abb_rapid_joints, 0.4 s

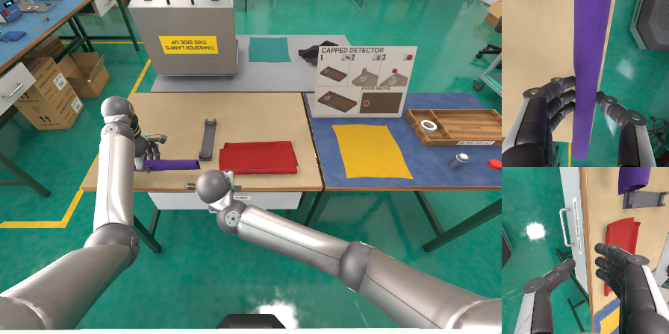R joints 31 3 -69 96 35 -92 34, 531 85 896, 52 1 -86, 86 1 52, 30, tips 0 -25 145, 23 23 147, 0 23 147, -23 23 147. L joints 34 6 11 73 -1 -106 -11, 641 356 893, 3 0 -100, -100 -1 -3, 28, tips 0 24 145, 23 -22 147, 0 -21 147, -23 -21 147. Torso joints 803. Base. Head 0 52. Camera 129 2 1524, 62 0 -79, 0 -100 0
T_ROB_R: MoveAbsJ [31.0,3.4,-69.3,95.5,34.9,-92.1,33.9], vmax, fine, tool0;
T_ROB_R: g_MoveTo 29.8;
T_ROB_R: Set_thumb [0.0,-24.7,145.2];
T_ROB_R: Set_index [23.0,23.0,146.6];
T_ROB_R: Set_middle [0.0,22.8,146.7];
T_ROB_R: Set_ring [-23.0,23.2,146.5];
T_ROB_L: MoveAbsJ [34.0,6.4,10.6,72.9,-0.8,-105.9,-11.0], vmax, fine, tool0;
T_ROB_L: g_MoveTo 27.6;
T_ROB_L: Set_thumb [0.0,24.0,145.3];
T_ROB_L: Set_index [23.0,-21.7,146.9];
T_ROB_L: Set_middle [0.0,-21.3,147.1];
T_ROB_L: Set_ring [-23.0,-21.3,146.9];
Set_torso [803.5];
Set_base [0.0,0.0,0.0];
Set_head [-0.1,51.6];

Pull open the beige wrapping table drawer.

T_ROB_R: MoveAbsJ [30.9,3.3,-69.1,95.4,34.8,-92.0,33.8], vmax, fine, tool0;
T_ROB_R: Set_thumb [0.0,-24.5,145.3];
T_ROB_R: Set_index [23.0,22.6,146.5];
T_ROB_R: Set_middle [0.0,22.9,146.7];
T_ROB_R: Set_ring [-23.0,23.3,146.5];
T_ROB_L: MoveAbsJ [34.1,6.4,10.5,72.8,-0.8,-105.8,-10.9], vmax, fine, tool0;
T_ROB_L: g_MoveTo 13.2;
T_ROB_L: Set_thumb [0.0,4.6,138.4];
T_ROB_L: Set_index [23.0,-12.3,144.6];
T_ROB_L: Set_middle [0.0,-9.8,143.3];
T_ROB_L: Set_ring [-23.0,-10.7,144.1];
Set_base [-4.5,2.1,0.1];
